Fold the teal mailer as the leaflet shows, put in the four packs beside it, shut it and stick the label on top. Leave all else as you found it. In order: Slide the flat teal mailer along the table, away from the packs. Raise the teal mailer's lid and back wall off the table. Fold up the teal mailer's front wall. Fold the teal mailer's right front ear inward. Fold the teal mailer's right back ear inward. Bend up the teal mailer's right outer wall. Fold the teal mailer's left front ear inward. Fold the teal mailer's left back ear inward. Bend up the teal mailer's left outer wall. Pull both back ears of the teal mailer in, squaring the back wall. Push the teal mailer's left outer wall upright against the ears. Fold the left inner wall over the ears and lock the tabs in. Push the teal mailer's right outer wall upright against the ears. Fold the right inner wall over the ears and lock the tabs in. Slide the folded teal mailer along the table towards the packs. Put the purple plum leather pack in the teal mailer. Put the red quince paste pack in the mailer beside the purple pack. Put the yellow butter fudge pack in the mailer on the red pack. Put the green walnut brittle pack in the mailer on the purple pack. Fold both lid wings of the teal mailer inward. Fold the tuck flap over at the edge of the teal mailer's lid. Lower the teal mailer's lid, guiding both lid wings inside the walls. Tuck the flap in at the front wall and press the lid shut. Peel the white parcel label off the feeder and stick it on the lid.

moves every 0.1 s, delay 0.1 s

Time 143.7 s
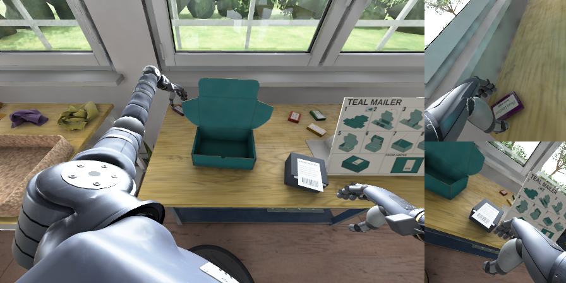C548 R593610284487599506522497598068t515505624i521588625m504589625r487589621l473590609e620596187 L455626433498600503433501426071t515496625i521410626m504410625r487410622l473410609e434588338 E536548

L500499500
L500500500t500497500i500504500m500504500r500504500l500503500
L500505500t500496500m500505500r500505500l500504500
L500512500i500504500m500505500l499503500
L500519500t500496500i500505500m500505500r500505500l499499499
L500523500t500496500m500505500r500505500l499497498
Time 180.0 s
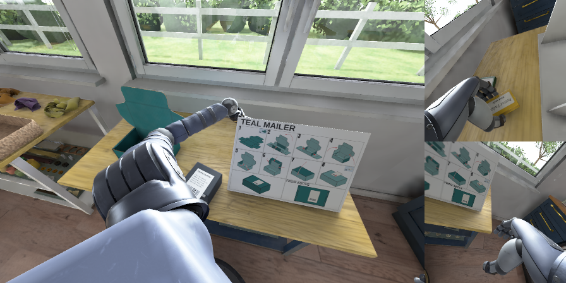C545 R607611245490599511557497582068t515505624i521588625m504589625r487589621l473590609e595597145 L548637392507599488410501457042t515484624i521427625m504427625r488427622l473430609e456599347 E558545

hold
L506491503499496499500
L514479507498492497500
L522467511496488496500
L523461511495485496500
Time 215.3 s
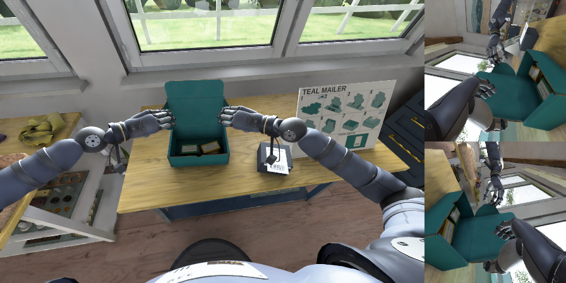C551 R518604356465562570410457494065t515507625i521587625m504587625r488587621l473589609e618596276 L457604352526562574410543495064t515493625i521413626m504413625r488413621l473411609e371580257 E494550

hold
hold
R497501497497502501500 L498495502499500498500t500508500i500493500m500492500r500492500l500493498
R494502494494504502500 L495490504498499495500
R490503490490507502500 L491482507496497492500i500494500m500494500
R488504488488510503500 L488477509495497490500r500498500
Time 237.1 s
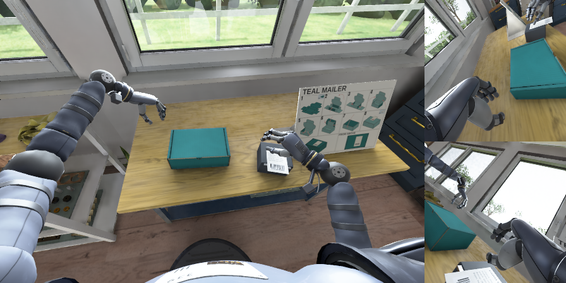C551 R554617341446561558458421545031t515524624i524570626m506570625r490540566l479539560e591628229 L441615374511599490414504449037t515479624i521428626m504428625r488427622l472425609e399581293 E494550

B471501471
R502498496 L503497496 B459502458
B456502455
B461501462
L498502502 B475501476
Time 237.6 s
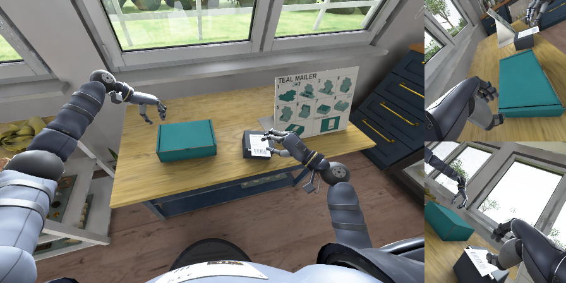C551 R554616342446561558459421545031t515524624i524570626m506570625r490540566l479539560e591628230 L441615374511599490414504449037t515479624i521428626m504428625r488427622l472425609e399581294 E494550

hold
R498502504 L497503504
hold
hold
hold
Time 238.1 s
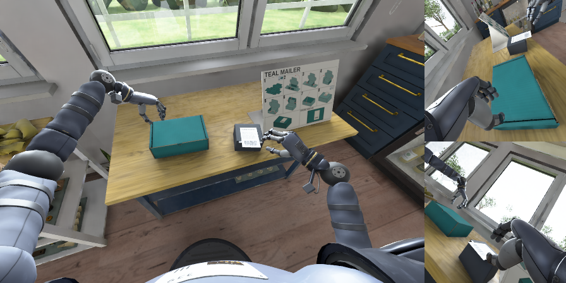C551 R554617341446562557458421545031t515524624i524570626m506570625r490540566l479539560e591628229 L441615374511599490414504449037t515479624i521428626m504428625r488427622l472425609e399581292 E494550

hold
hold
R500505501
R499510500t500504500i500495500m500496500
R497517501t500505500
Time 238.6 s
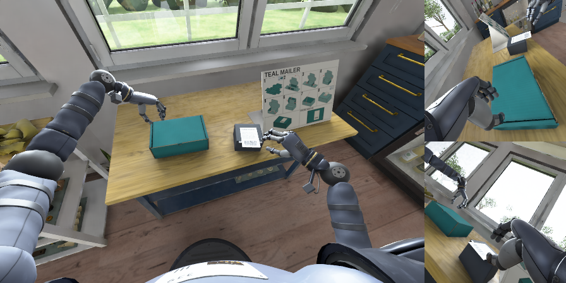C551 R555617341446562558458421545031t515524624i524570626m506570625r490540566l479539560e591628229 L441615374511599490414504449037t515479624i521428626m504428625r488427622l472425609e399581293 E494550

R495522504m500495500
R492519509i500498500m500499500
R489513512t500506499i500496499m500497499r500501498l500501498
R488507513500501499500t500504500i500494500m500495500r500500501l501500500
R489503512i500494500m500496500r500500501
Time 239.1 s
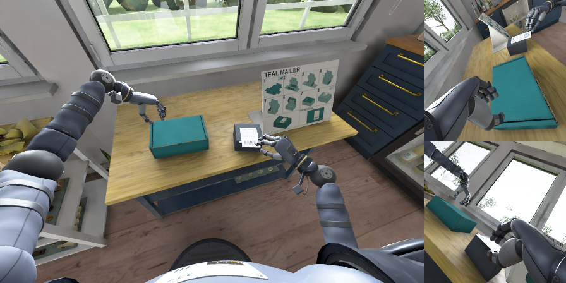C551 R551626345446561558458421545020t515530624i524564626m506566625r490540565l479539559e586630231 L441615374511599490414504449037t515479624i521428626m504428625r488427622l472425609e399581293 E494550

R492501508t500502501i500495500m500496501l500500501
R495500505t500503500i500494499m500496500
Rt500504500i500494500m500495500
Rt500505500m500495500
Rt500504500i500495500m500495500
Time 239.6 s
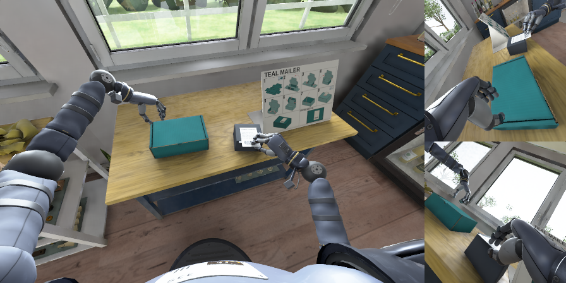C551 R547627349447562558458421546006t515536624i524554626m506558625r490540566l478539559e584631235 L441615374511599490414504449037t515479624i521428626m504428625r488427622l472425609e399581293 E494550

Rt500504500m500495500
Rt500502499i500498499m500499499
Rt500507497i499497498m500498498r500500499l501500499
R500498500t501512496i498496498m499496497r500500497l501500497
R500494500t501513495i498494498m499494497
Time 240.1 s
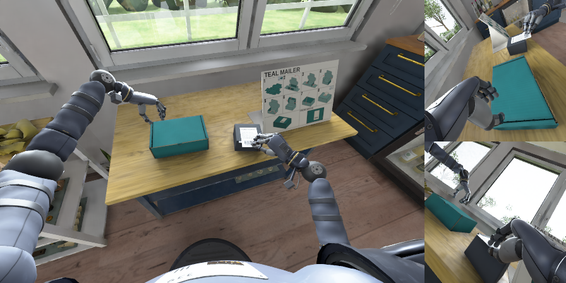C551 R547627349447562558458421546001t515538624i524552625m506556625r490540566l479539559e584631235 L441615374511599490414504449037t515479624i521428626m504428625r488427622l472425609e399581293 E494550

R500490499r500500497
R500488497t502511496r500500497l501500498
R500486494t501509497i498493497l501500498
R500484491r500500497l500500498
R500482486r500500497l500500498
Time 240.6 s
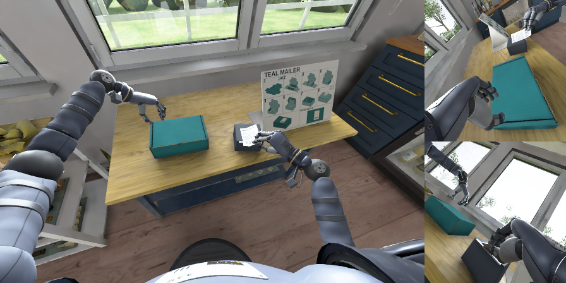C551 R547622348447562558458421546000t515541623i524551625m506554624r490540562l479540555e587630234 L441615374511599490414504449037t515479624i521428626m504428625r488427622l472425609e399581293 E494550

R500478483
R500472483r500501497l500501498
R499467484t501504499i499496499m500498499l500501498
R499470486
R500477489r500501499l500501499
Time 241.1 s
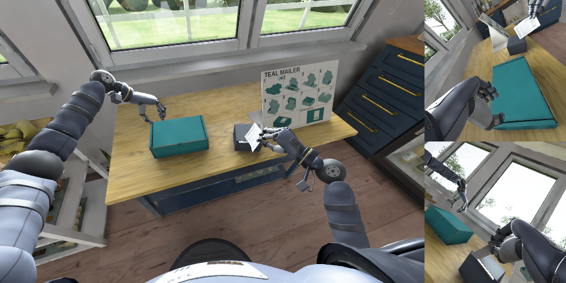C551 R547607339447562558458421546000t515541623i523551625m506554624r490540557l478540552e593627230 L441615374511599490414504449037t515479624i521428626m504428625r488427622l472425609e399581293 E494550

R500487494i499496498l500501499
hold
Ri499496498m500497499r499501499
hold
R498500500500500501500
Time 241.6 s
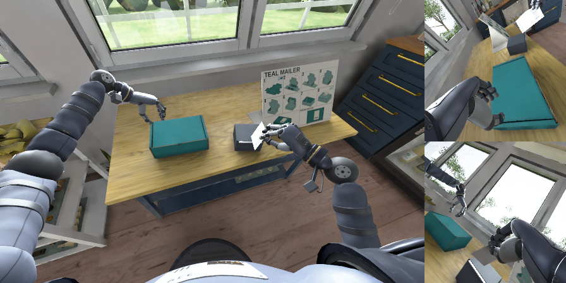C551 R547602336447562558458421546000t515541623i523551625m506554624r490541556l478542551e594626229 L441615374511599490414504449037t515479624i521428626m504428625r488427622l472425609e399581293 E494550

R488498504499500503500r500502499
R476496508499501505500
R463494513498502508500e474514518
R453494515497502510500e460517522
R449493517496503510500e453516523
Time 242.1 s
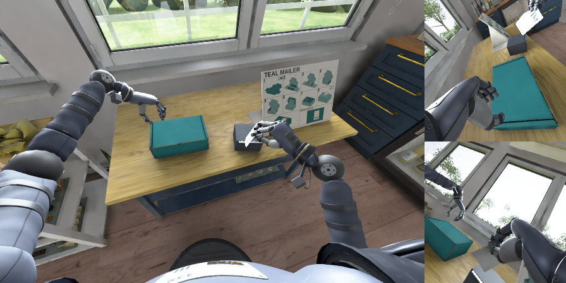C551 R537601340443559557465419548000t515541623i523551625m506553624r490543556l478542551e588630234 L441615374511599490414504449037t515479624i521428626m504428625r488427622l472425609e399581293 E494550

R449492517496503510500t502507498i499495498e461511523
R450493517497503511500t502508497i499494498m500496498e471506522
R451494516497502510500t502509497e474504521
R454498516497502509500e477502520
R458501517498502508500e480501519
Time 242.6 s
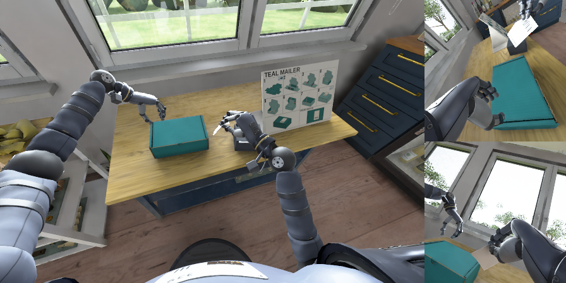C551 R507597350434550556484418555000t515541623i524550625m506553624r490543556l478542551e566635249 L441615374511599490414504449037t515479624i521428626m504428625r488427622l472425609e399581293 E494550

R460503518498502507500i498494497e481499519
R461503518498502507500e478498518
R461504517498502507500e469498513
R461504517498502506500e464498511
R461504517498502506500e467496513
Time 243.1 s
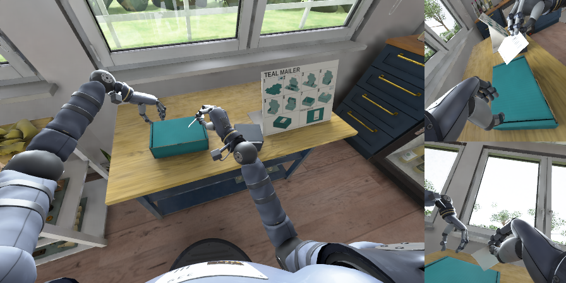C551 R487598359430544557496419558000t515541623i524550625m506553624r490543556l478542551e556635256 L441615374511599490414504449037t515479624i521428626m504428625r488427622l472425609e399581293 E494550

R462503516498501506500t501507498i498494498e472494514
R469503514498501505500t502508497e477493512
R477502510498501504500e482494508
R488501505t502507498e490497504
R496500501500500501500t501505499i499495498m500498499e496499501
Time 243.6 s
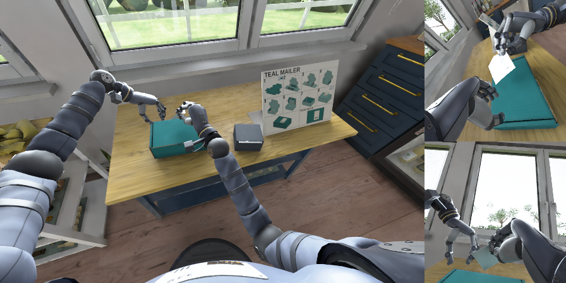C551 R468599367427539557506421561000t515541623i523550625m506553624r490543556l478542551e541632263 L441615374511599490414504449037t515479624i521428626m504428625r488427622l472425609e399581293 E494550

hold
hold
R501500500t502505498
hold
R500502500
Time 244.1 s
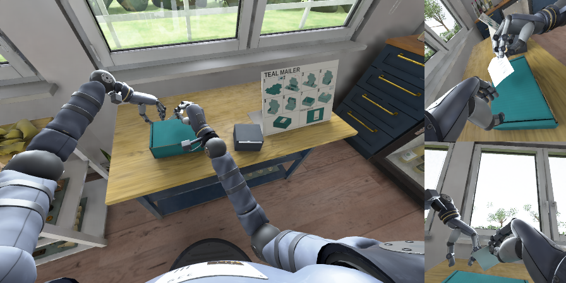C551 R468599367427538557506421561000t515541624i524550625m506553624r490543556l478542551e541632263 L441615374511599490414504449037t515479624i521428626m504428625r488427622l472425609e399581293 E494550

R500504501 L501500500
R499509501501500501500e506501501 L503500501
R498513502502501502500e508501502 L505500501
R498514502e506501501 L506499502
R499509501e504501500 L506499502
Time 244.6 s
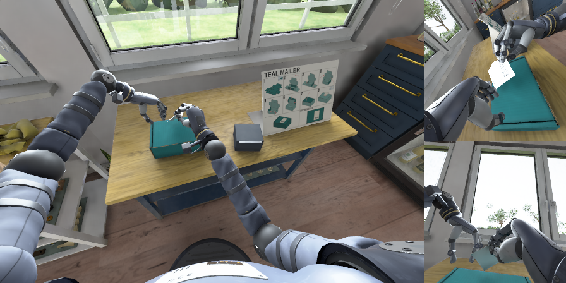C551 R468603368427537558508420560000t515541623i524550625m506553624r490543556l478542551e543632263 L442615375511599490414504449037t515479624i521428626m504428625r488427622l472425609e400581294 E494550

R501506499e504501499 L505500501
R503506497e505502498 L505500501
R505508495e508502495 L506500501
R508511494e510503493 L507499502
R509514493 L507500502
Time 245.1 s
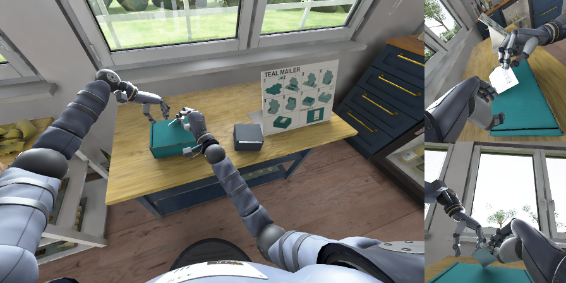C551 R468607367427536558508420560000t515541623i524550625m506553624r490543556l478542551e546633263 L445615375511599490414504449037t515479624i521428626m504428625r488427622l472425609e402581295 E494550

R508515492 L506500502
R507515493 L506500502
R507516494 L507500502
R506516495 L513502503
R505517496 L521504504
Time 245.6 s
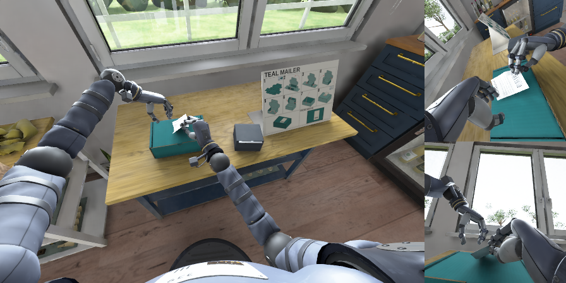C551 R473616363427536558508420560000t515541623i524550625m506553624r490543556l478542551e551635257 L449615377511599490414504449037t515479624i521428626m504428625r488427622l472425609e405581297 E494550

R504515497 L528506505
R503512497 L533507506
R502508498 L530507506
L521505504
L511502502
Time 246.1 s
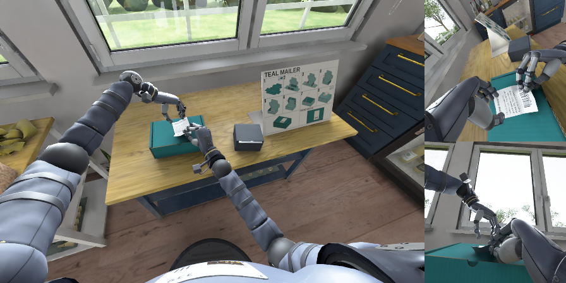C551 R474623362427536558508420560000t515541623i524550625m506553624r490543556l478542551e552635254 L464619379511599490414504449037t515479624i521428626m504428625r488427622l472425609e413582301 E494550

L504501501
hold
L500500500
hold
hold
